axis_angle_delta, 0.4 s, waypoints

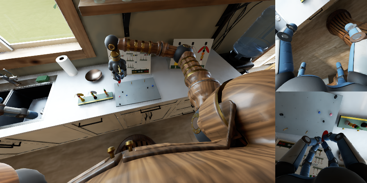R 632 -40 177, 0 0 -100, 67 74 0, 6, tips 0 -12 179, 23 0 179, 0 14 180, -23 0 179. L 265 360 484, 0 0 -100, 15 -99 0, 195, tips 0 110 179, 110 0 179, 0 -110 179, -110 0 179. Base. Camera 102 -19 749, 52 -17 -84, -30 -95 0

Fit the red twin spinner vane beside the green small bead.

right position: -2.4 8.1 3.8; rotation: 0.01 -0.01 -1.00 28.2; gripper: 0.0; thumb: 0.0 0.2 -0.1; index: 0.1 0.0 0.0; middle: 0.0 -0.3 -0.1; ring: 0.0 0.0 0.0
left position: 0.0 0.0 0.0; rotation: -0.99 0.11 -0.04 0.1; ring: 0.0 0.0 0.0
base: 0.0 0.0 0.0
